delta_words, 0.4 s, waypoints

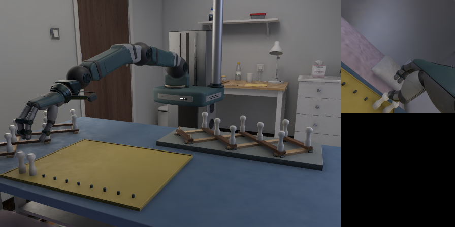R -369 230 756, -20 91 -37, -43 -42 -80, 33, tips 15 23 124, 24 70 125, 6 71 125. Base. Camera 1127, 0 22 98, 100 1 0

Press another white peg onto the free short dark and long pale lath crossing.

R left 14 down 17 near 1 cw 1 open 1t500500500i500500500m500500500 B500500500
